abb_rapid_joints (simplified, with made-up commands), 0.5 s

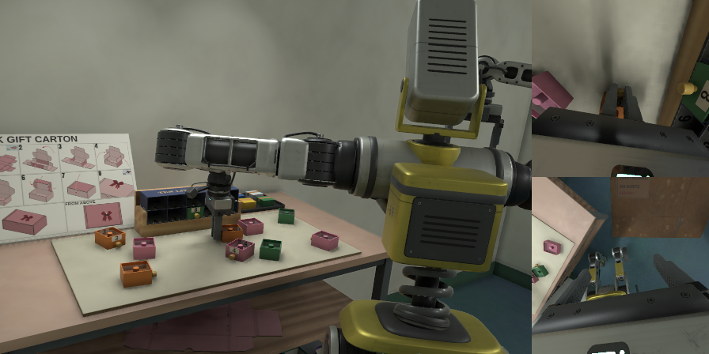R joints 148 45 -116 107 -48 97 -125, 352 -197 342, 0 0 -100, 0 -100 0, 110. L joints 76 91 -93 106 -94 74 -50, 334 469 26, 0 0 -100, 91 42 0, 12. Torso joints 367. Base. Camera -832 280 490, 97 5 -23, 7 -99 9
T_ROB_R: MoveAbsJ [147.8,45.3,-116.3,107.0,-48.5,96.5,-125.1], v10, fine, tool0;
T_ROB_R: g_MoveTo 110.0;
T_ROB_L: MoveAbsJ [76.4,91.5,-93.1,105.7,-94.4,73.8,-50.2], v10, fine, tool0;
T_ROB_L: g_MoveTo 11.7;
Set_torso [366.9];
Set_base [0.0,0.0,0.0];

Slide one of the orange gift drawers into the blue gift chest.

T_ROB_L: MoveAbsJ [77.3,98.8,-89.1,108.1,-92.1,78.3,-30.1], v100, fine, tool0;
T_ROB_L: g_MoveTo 0.0;
